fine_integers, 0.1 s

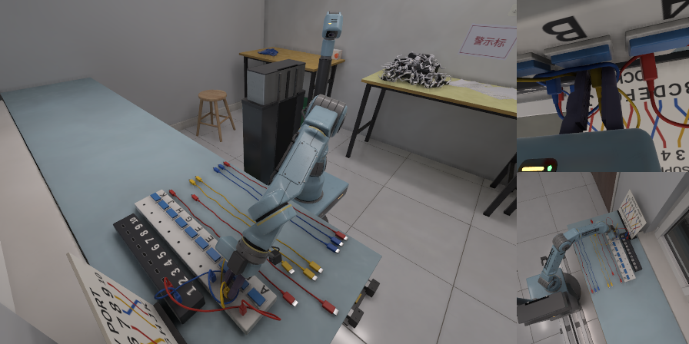R 269 -637 45, 0 -63 -78, 100 0 0, 14. Base. Camera 478 -782 555, -55 58 -60, 72 70 2
26875,-63750,4524,18239,18313,-6464,1362,0,0,0

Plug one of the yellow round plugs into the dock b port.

26837,-63727,4616,18246,18312,-6489,2575,-8,1,-1
